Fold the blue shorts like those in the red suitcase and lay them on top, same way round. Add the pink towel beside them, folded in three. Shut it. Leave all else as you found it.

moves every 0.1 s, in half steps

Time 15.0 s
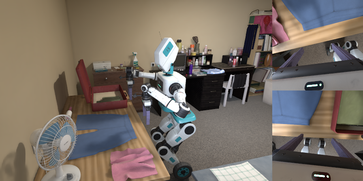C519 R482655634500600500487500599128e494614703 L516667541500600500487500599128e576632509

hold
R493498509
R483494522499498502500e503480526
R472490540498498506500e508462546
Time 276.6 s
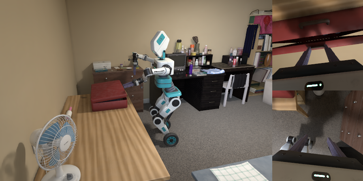C519 R490650844493600499491500600088e532602907 L459658725406524478523500403060e528605674

L499508502e501516498
L498502501
hold
L498500501
hold
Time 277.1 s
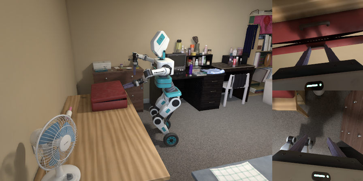C519 R490650845493600499491500600088e532602907 L459659725405524478523500403060e529607674

L499504502500500500500
L499508502
L499510502500500500500
L499510502499500502500
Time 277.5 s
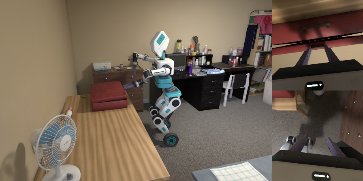C519 R490650845493600499491500600088e532602907 L459661725405523478523500403060e528608675

L499510502
L499508502500500500500e501520496
L499506502500500500500e506524493
L499506502e503516497
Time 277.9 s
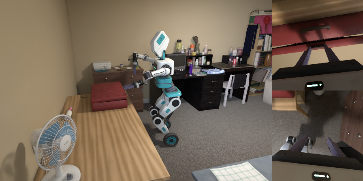C519 R490650844493600500491500600088e532602907 L459663725405521477523500403060e528612674

L499506502500500500500e503512497
L499504502e500506500
L499504502
L499506502499500502500
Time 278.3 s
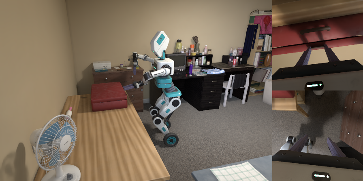C519 R490650845493600499491500600088e532602907 L460664725405521477523500403060e528614674

L499506502
L499504502
L499504502499500502500
L499504502e503514497
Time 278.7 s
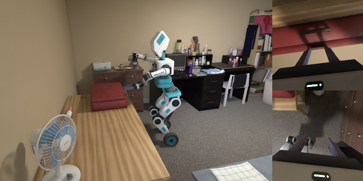C519 R490650845493600499491500600088e532602907 L460665725404519477523500403060e528616675

L499506502e508524494
L499508502500500500500e505520497
L500498500e499498502
hold
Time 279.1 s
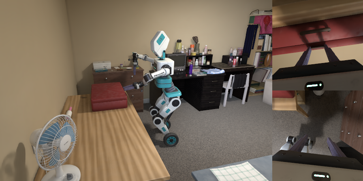C519 R490650845493600499491500600088e532602907 L460665725404518477523500403060e529618674

hold
L499500502
hold
hold
L500498500
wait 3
L500500500500500500540
hold
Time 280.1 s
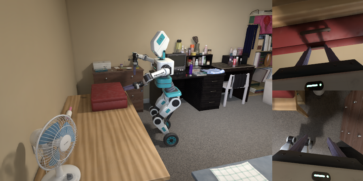C519 R490650845493600499491500600088e532602907 L460665725404519477523500403060e529617674

hold
hold
hold
hold
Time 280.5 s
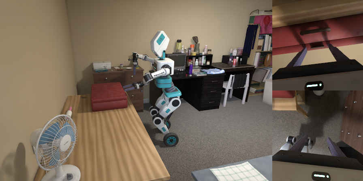C519 R490650845493600499491500600088e532602907 L460665725404519477523500403100e529617674

hold
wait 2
L506500502501500498500
L512500503502500492500
L519498506504500487500
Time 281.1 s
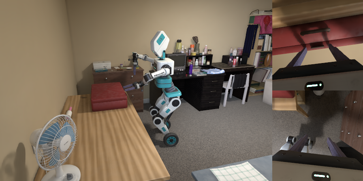C519 R490650845493600499491500600088e532602907 L461665725405521477523500403100e529617673

L527496508505500483500
L531494507505500476500
L529490506506500473500
L527488508506500471500
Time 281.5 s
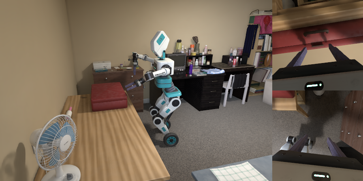C519 R490650845493600499491500600088e532602907 L467664727410538479523500403100e532612671

L526488510507500469500
L527488508507500469500
L525488507507500469500
L527486508507500469500
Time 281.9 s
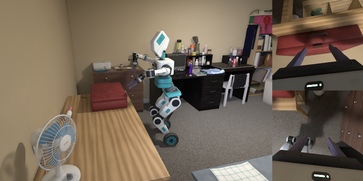C519 R490650845493600499491500600088e532602907 L473661729422559482523500403100e534605668

L529486508507500469500
L531488509507500469500e509468498
L535488510507500469500e509470498
L537488510506500471500e506478500
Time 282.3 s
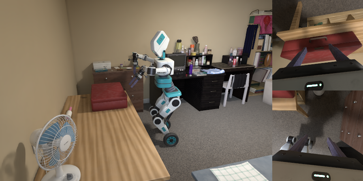C519 R490650845493600499491500600088e532602907 L480658731438577485523500403100e537598667

L536488512506500471500e504480501
L532488511508500473500
L529490508507500475500
L521492506504500480500
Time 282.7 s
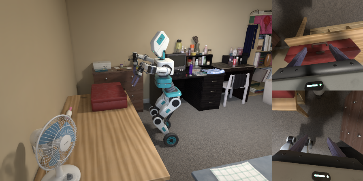C519 R490650845493600499491500600088e532602907 L487655733455589490523501403100e538595667

L515494504502500486500
L510496503
L504498501
hold
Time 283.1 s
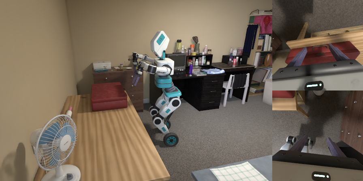C519 R490650845493600499491500600088e532602907 L490654734460591491523500403100e537594668

hold
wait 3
L499502498
hold
hold
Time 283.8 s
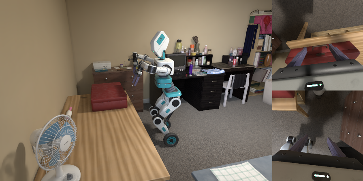C519 R490650845493600499491500600088e532602907 L490654734460591491523500403100e538594668

hold
hold
hold
hold
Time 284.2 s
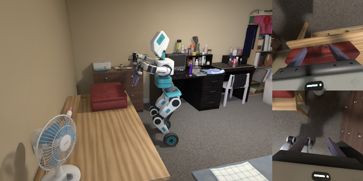C519 R490650845493600499491500600088e532602907 L490654734460591491523500403100e538594668

hold
hold
hold
hold
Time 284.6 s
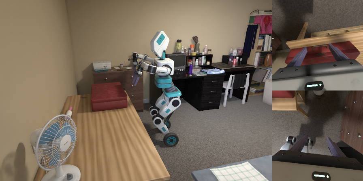C519 R490650845493600499491500600088e532602907 L490654734460591491523500403100e538594668

done
